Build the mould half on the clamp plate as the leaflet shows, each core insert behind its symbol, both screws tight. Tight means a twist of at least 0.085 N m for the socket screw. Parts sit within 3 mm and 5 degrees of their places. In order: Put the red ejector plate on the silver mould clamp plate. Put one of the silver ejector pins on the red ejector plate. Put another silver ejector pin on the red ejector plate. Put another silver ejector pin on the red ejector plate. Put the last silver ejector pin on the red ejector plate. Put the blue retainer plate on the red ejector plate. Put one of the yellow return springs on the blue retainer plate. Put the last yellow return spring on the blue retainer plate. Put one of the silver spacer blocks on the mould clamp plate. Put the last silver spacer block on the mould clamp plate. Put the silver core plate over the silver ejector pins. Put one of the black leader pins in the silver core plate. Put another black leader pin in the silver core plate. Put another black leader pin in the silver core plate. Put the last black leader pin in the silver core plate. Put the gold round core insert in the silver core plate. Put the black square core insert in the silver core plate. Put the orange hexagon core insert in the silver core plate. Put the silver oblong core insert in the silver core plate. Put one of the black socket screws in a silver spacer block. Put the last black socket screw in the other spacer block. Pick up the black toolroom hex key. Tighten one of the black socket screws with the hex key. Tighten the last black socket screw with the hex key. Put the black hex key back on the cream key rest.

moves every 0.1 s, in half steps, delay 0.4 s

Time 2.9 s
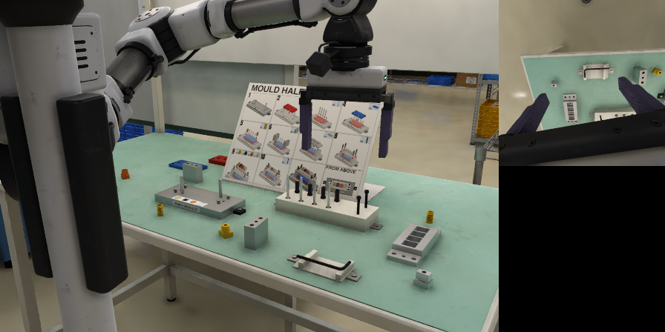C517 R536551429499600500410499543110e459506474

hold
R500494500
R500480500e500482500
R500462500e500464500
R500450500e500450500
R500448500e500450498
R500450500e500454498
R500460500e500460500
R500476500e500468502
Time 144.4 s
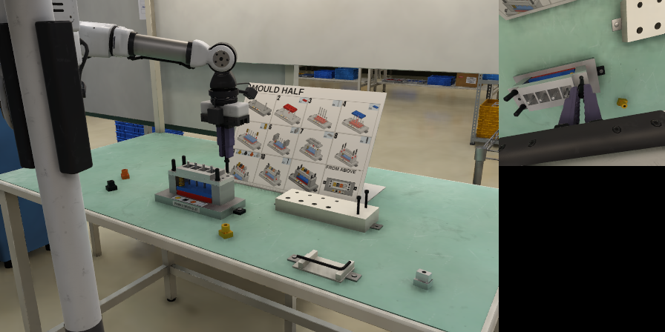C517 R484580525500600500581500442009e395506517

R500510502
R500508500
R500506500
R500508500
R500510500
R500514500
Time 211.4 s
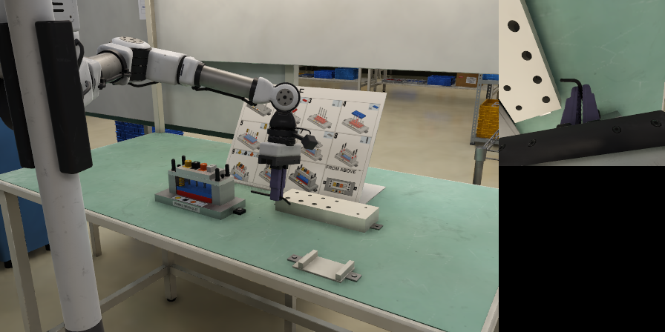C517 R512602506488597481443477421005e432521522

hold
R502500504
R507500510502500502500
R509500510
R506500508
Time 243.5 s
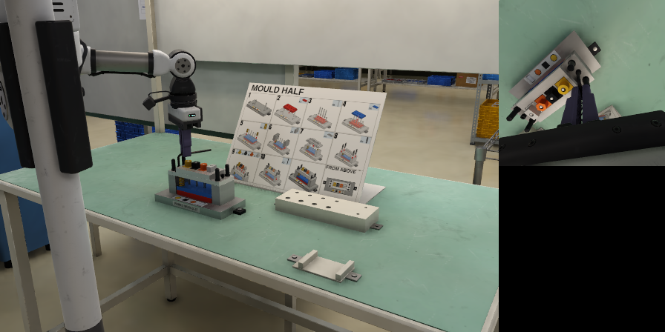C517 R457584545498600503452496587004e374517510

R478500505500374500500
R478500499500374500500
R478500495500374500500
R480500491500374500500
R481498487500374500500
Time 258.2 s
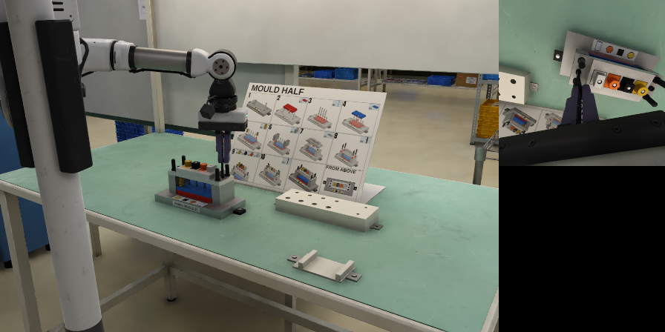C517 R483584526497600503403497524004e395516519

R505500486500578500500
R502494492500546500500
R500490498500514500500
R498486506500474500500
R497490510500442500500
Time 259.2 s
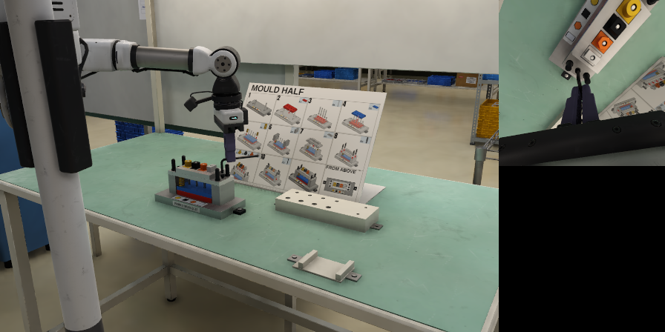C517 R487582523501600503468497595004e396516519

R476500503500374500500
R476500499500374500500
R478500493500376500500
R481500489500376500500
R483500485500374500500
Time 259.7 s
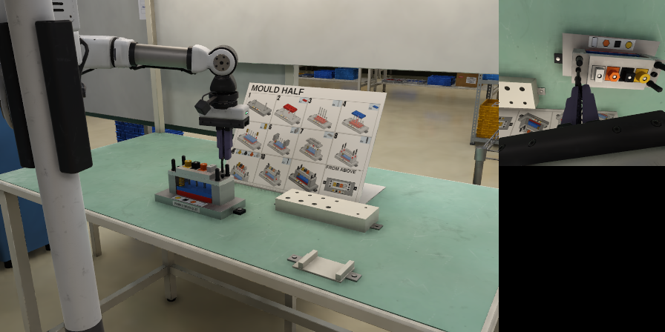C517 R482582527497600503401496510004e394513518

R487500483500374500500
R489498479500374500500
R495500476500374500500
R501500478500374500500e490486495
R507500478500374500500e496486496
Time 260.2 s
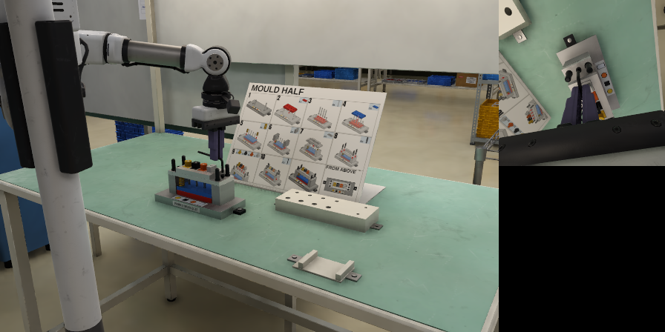C517 R477582525495600500435497424004e391511517

R511500479500374498500e500484496
R515500481500374500500e506480498
R517500485500374500500
R521500489500374500500
R522500495500374500500
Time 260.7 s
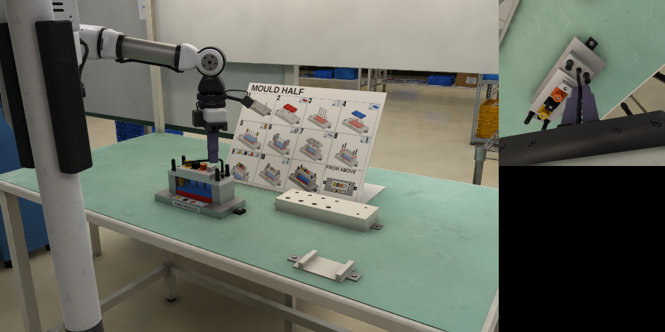C517 R476582519497600496538497407004e389507516

R524498499500374500500
R522500503500376500500
R518500505500394500500e514498503
R514500507500416500500e502518508
R506500506500450500500e502524508
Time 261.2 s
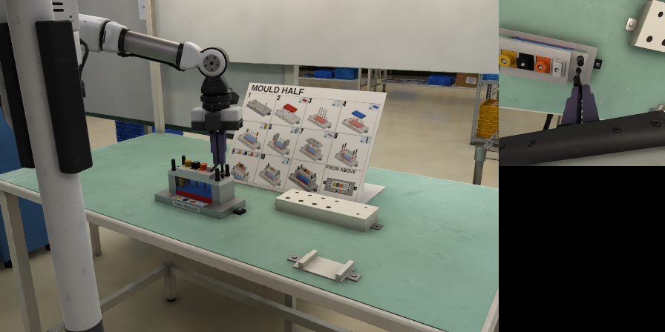C517 R481582516502600497600498501004e394499515

hold
hold
hold
R500504500
R502508500500498500500
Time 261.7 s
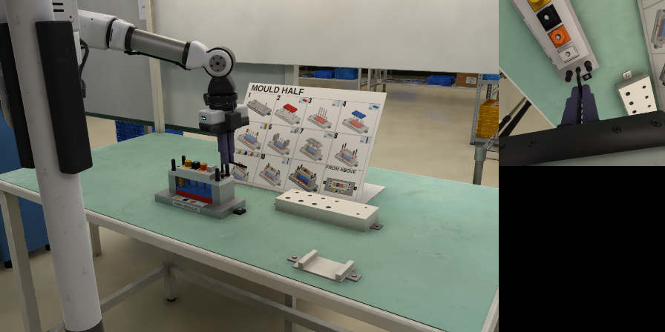C517 R485582517503600499575498566004e396500516

R502508498
R500506500
R500504500
R500506500
R500506500
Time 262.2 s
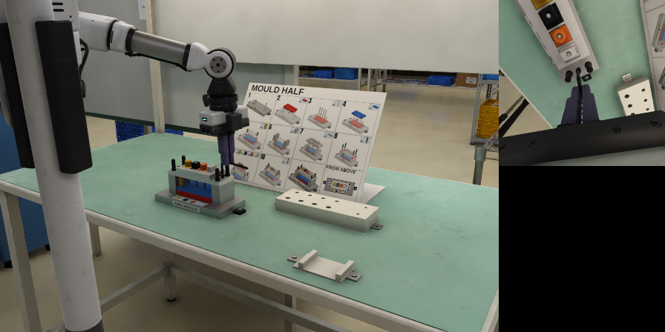C517 R485583517503600500574498567004e396501516

R500506500
hold
hold
R496502496500526500500
R492502494498556500500
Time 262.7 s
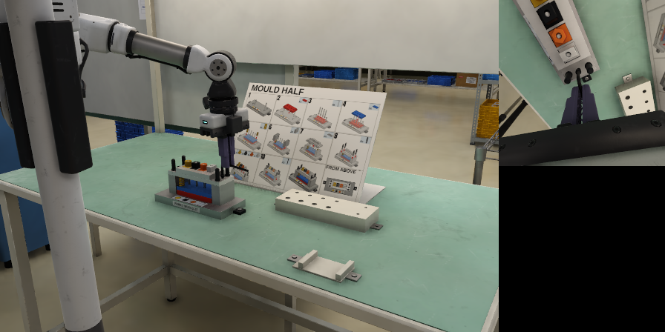C517 R485584517503600500574498567004e396501516

R486502493498588500500
R480502495498606500500
R478502497500616498500
R478502501500616500500
R478502507500616500500
R481502511500618500500
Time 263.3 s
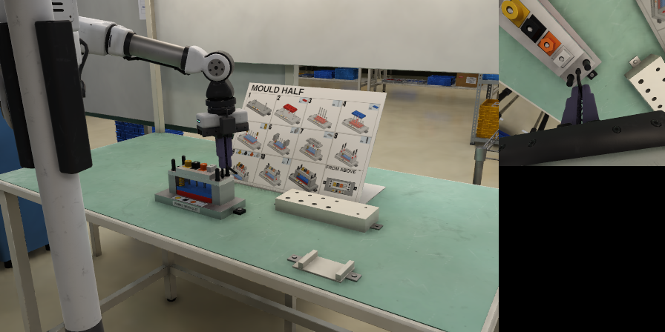C517 R483584516502600498595499531004e395503516

R483502515500618500500
R485502517500616500500
R489502521500616500500
R493502522500616500500
R497502522502618500500
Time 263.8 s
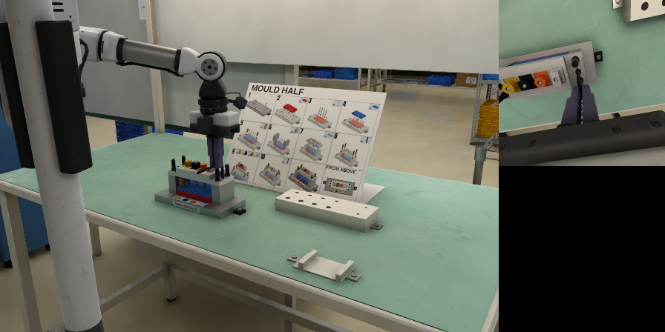C517 R478584517500600496577497436004e390508516

R501502522502616500500
R505502522500616500500
R509502520500616500500
R513502517500618500500
R517500513502618500500
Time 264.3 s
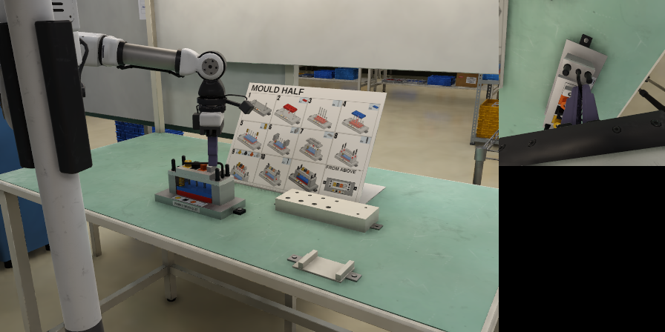C517 R476584522496600498477497403004e389512517

R519500511502616500500
R520502507500616500500
R522502503500616500500
R522502497500616500500e512514505
R520500493500616500500e506514504
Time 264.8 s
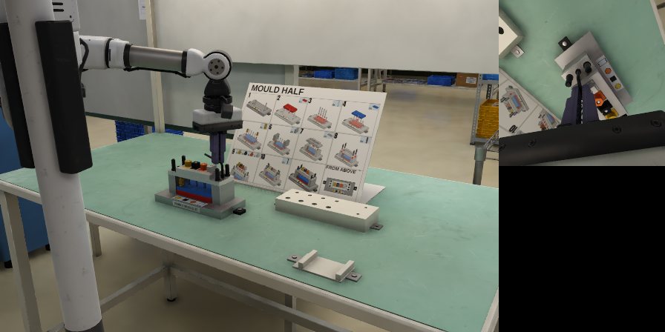C517 R480584526496600502406496467004e393514518

R517500489500616500500
R515500485500618500500
R513500483500614500500
R507502484498598500500
R503500486498578500500
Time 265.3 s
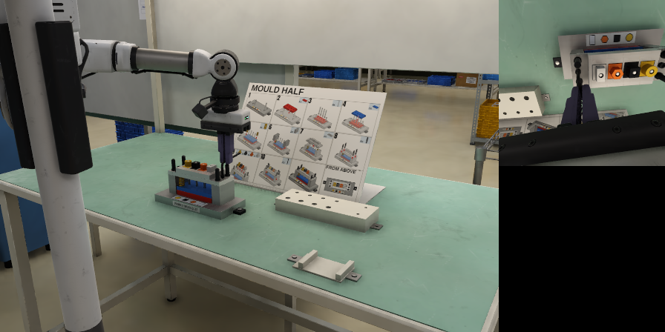C517 R485584525499600504421497562004e396517519

R502496492500546500500
R500490496500514500500
R498486504500474500500
R495486510500440500500
R493494516500408500500
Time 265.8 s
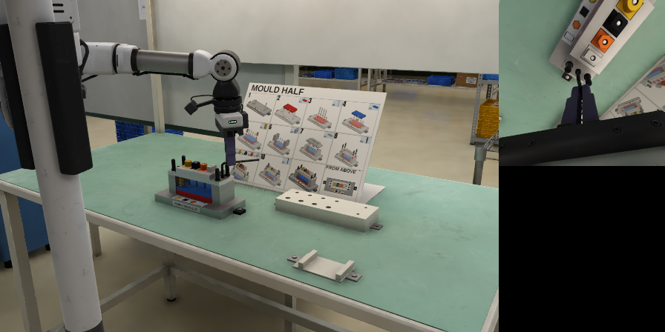C517 R487584522502600503485497599004e396518519

R489498519500388500500
R485500517500378500500
R481500513500374500500e494498498
R478500507500374500500e488496497
R478500503500374500500
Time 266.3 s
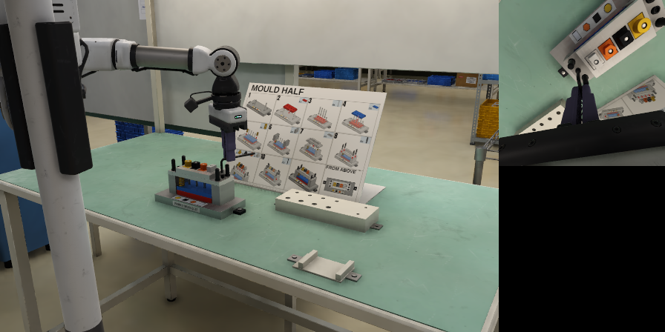C517 R485582525500600504435497576004e396515519

R476500497500374500500
R478498493500374500500
R479500489500374500500
R483500485500374500500
R487500481500374500500
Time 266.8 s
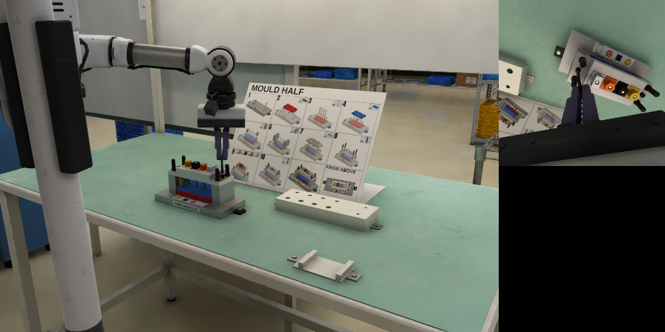C517 R480582526496600502402496478004e393513518

R491500478500374500500
R495500478500374498500
R501500478500374498500
R505498478500374500500
R511500479498374500500
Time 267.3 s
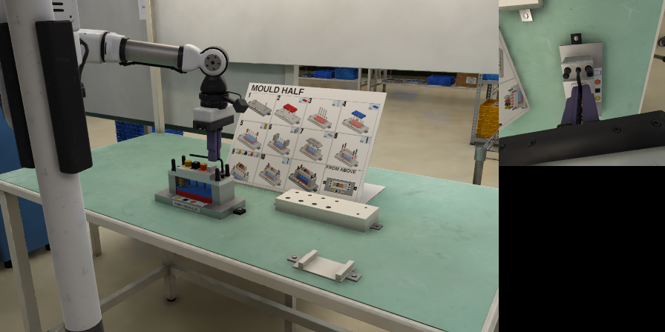C517 R476582523495600499464497407004e390510517

R515500481500374500500e510486499
R517500485500374500500e512482499
R521500489500374500500
R522500495500374500500
R524500499500374500500
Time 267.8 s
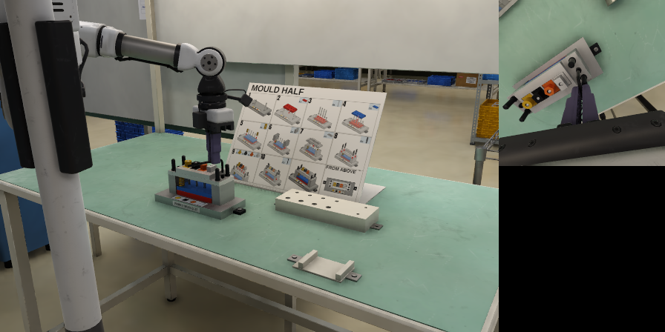C517 R477582518499600496566497425004e389505515

R522500505500378500500
R518500507500394500500e514498503
R514498507500416500500e506520508
R508500504500450500500e498518506
Re500504502
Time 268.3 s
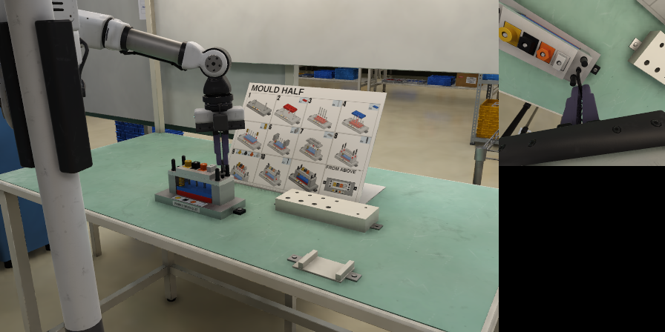C517 R483582516503600498595498533004e395498515

R500500500
R500500500500500500500
hold
R500502500
R500506500
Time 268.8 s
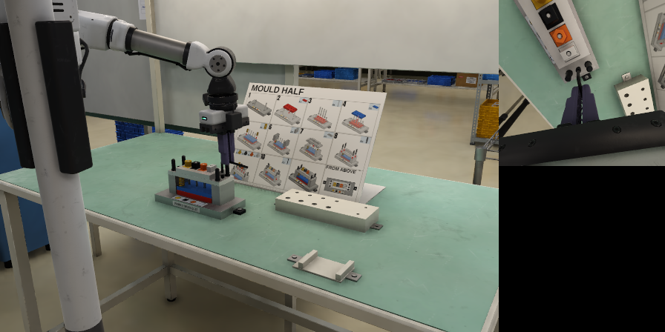C517 R485582517503600499575498567004e396500516

R500510500
R500508500
R500506500
R500504500
R500504500
R500506500
hold
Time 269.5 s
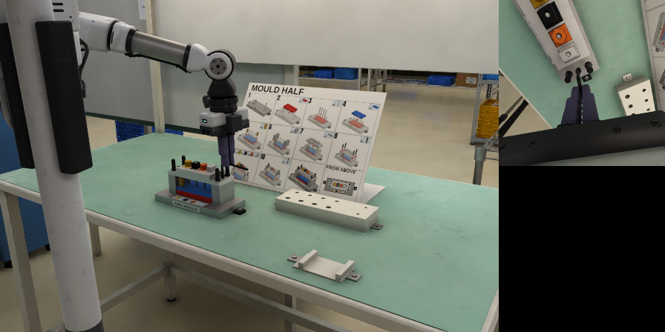C517 R485583517503600499575498567004e396501516

hold
R494502498500526500500
R490502495500556500500
R484502495500586500500
R480502495498604500500
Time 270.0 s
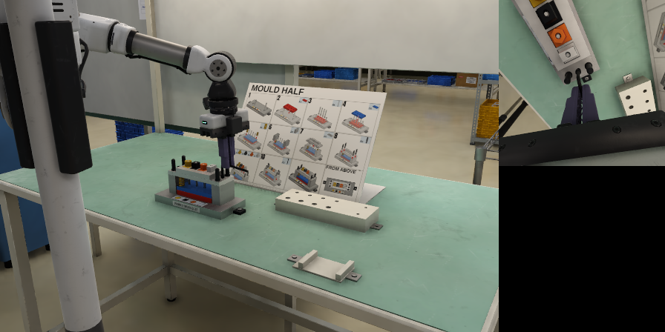C517 R485584517503600500575498567004e396501516

R478502499498614500500
R478502503500616500500
R478502507502618500500
R479502511502618500500
R483502515500618500500
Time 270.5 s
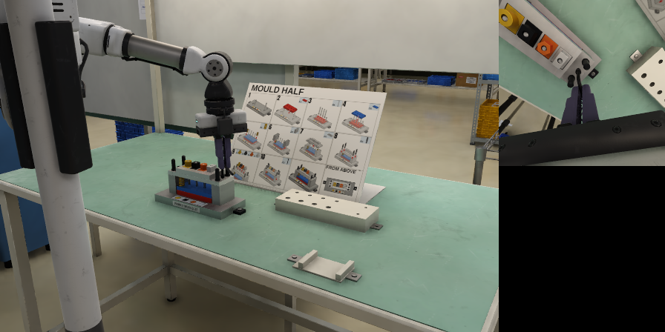C517 R482584516503600497599498511004e392505516

R485502519500616502500
R489502521500616500500
R493502522502616500500
R497502522500616500500
R501502522502616500500
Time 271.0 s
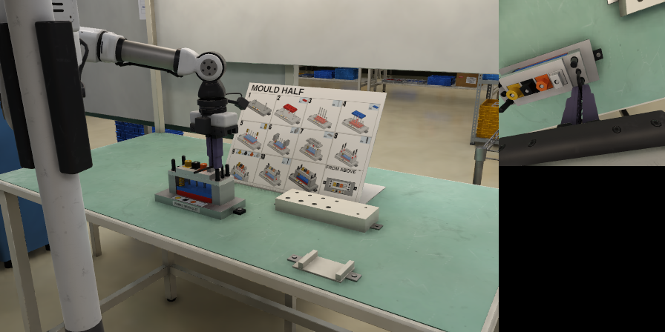C517 R477584518499600495562497422004e389509516

R505502522500616500500e506518506
R509502520500616500500e514518507
R513502517500616502500
R517502513502616500500
R518502509502616500500
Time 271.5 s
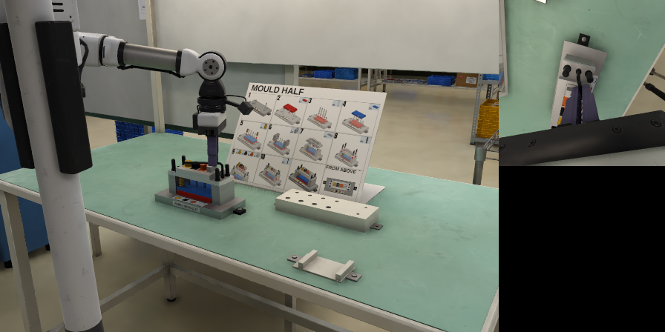C517 R476584523496600498467497406004e390513517

R520502507500616500500
R520502501500616500500
R520502497500616500500
R520502493500616500500
R517502489500618500500
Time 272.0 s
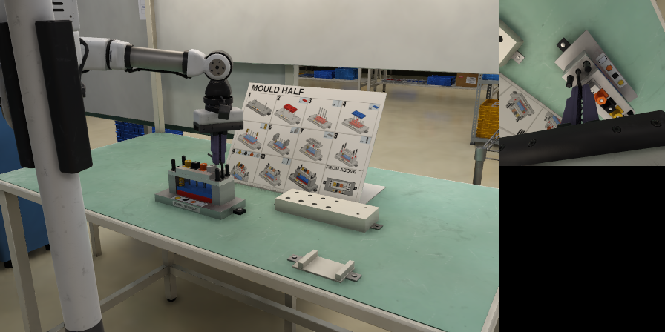C517 R480584526496600502403496476004e394515518

R515502485500618500500
R511502483500614500500
R507502484498598500500
R503500486498578500500e498512500
R499496490500546500500e500510500
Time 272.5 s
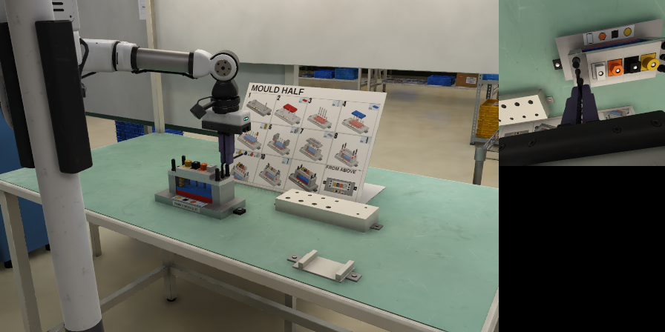C517 R485584526499600504421496562004e396516519

R498490496500514502500
R496486504500474502500
R495488510500440502500
R493494516500408500500
R489498517500386500500
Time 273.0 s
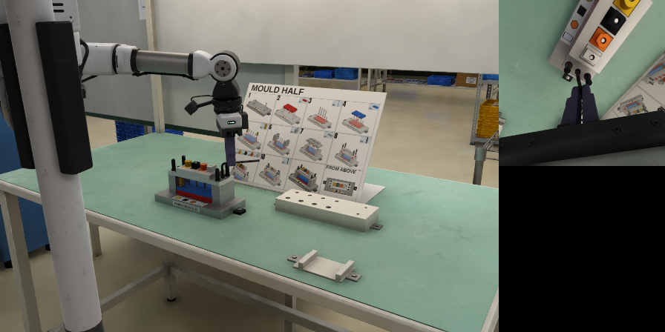C517 R487584522502600503485497599004e395518519

R483500517500376500500
R481500513500374500500
R478500507500374500500
R478498503500376500500
R478498497500376500500
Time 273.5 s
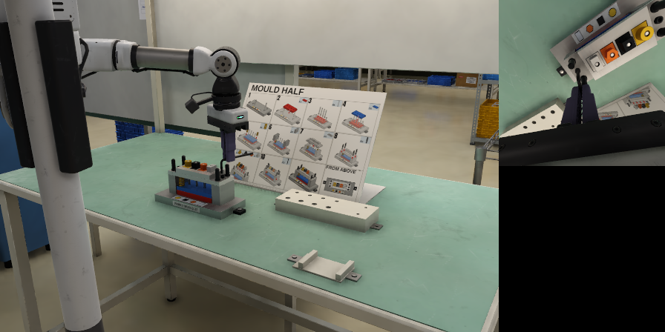C517 R485582525499600504427497568004e395515519

R478500493500374500500
R479500489500374500500
R483500485500374500500e484490493
R487500483500374500500e490494495
R491500478500374500500
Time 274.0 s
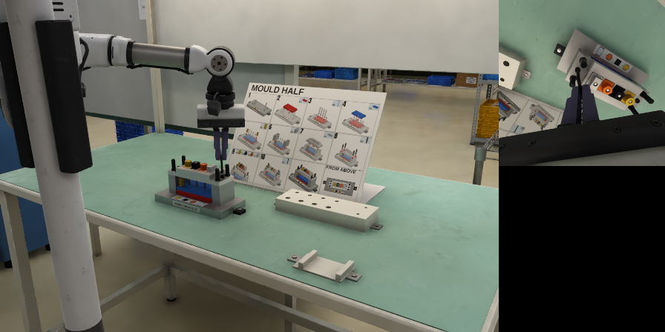C517 R480582526496600502402496478004e393513518

R495500476500374500500
R501500476500374500500
R507500478500374500500
R511500481500374500500
R515500483500374500500
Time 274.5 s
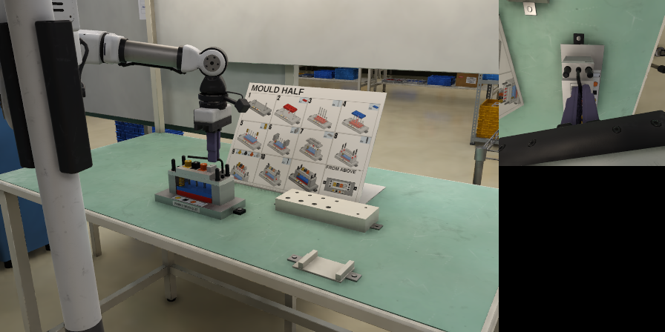C517 R476582522496600497485497401004e389509516

R517500485500374500500
R521500489500374500500
R522500495500374500500
R524498499500374500500
R522498503500378500500e522478499
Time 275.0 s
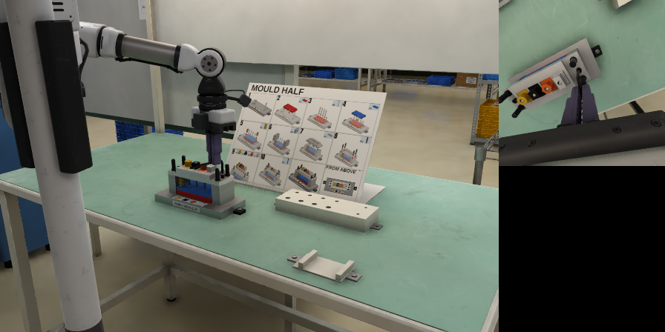C517 R478582517500600496580498441004e391503515

R518500507500394500500e514502505
R512500507500416500500e506520508
R506500506500450500500e502518506
R502500502500480500500
hold
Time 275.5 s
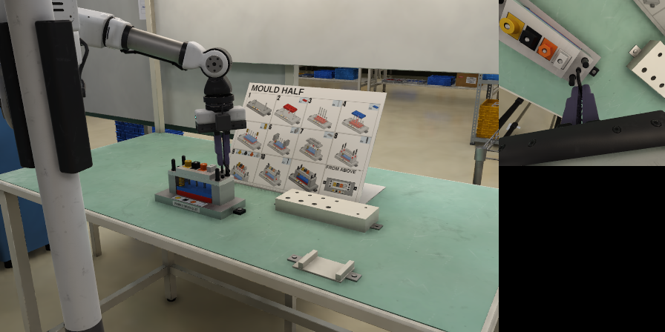C517 R484582516503600498591498542004e395498515

hold
R502504500502500498500
R502508498
R500508498
R500506500
